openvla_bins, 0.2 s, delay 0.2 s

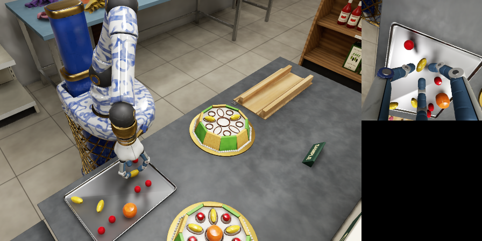R -166 164 956, -1 72 70, 56 58 -59, 33, tips 0 -24 146, 21 12 146, -21 12 146. Base. Camera 1675, 1 -73 -69

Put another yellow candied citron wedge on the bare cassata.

129 131 131 128 128 128 58 128 128 128 128 128 128 128 128 128 128 128 128
